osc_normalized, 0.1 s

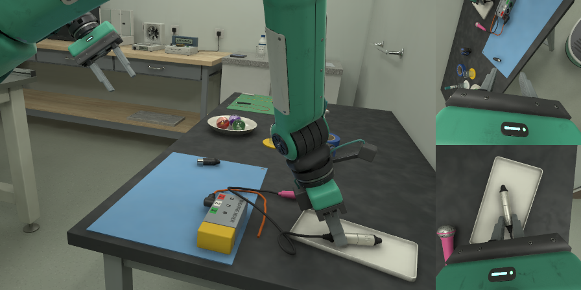R 496 -642 16, 17 -42 -89, -91 -42 3, 18. L 539 -102 215, 10 -63 -77, -51 63 -58, 50. Camera -86 -675 380, 84 41 -36, 46 -88 6

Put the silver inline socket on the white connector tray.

[0.000, 0.000, 0.000, 0.000, 0.000, 0.000, 1.00, 0.000, 0.000, 0.000, 0.000, 0.000, 0.000, 0.08]
